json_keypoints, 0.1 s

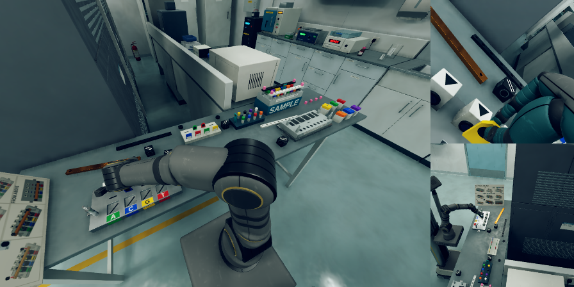R 418 249 101, 13 -2 -99, 99 -6 13, 0, tips 13 31 104, 14 43 105, 5 37 54. Base. Camera 11 123 583, 62 -32 -72, -45 -89 0
{"arm": {"points": [401.9, 251.3, 220.4, 408.0, 249.5, 100.1, 427.8, 248.2, 102.8], "thumb": [12.9, 31.0, 103.8], "index": [13.9, 43.3, 105.4], "middle": [5.3, 36.7, 54.4]}, "base": [0.0, 0.0, 0.000]}

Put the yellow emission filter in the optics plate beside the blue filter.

{"arm": {"points": [396.9, 257.3, 194.6, 402.7, 255.9, 74.4, 422.5, 254.7, 77.0], "thumb": [13.8, 37.1, 101.9], "index": [15.2, 36.9, 102.6], "middle": [5.2, 36.7, 55.0]}, "base": [0.0, -0.2, 0.000]}
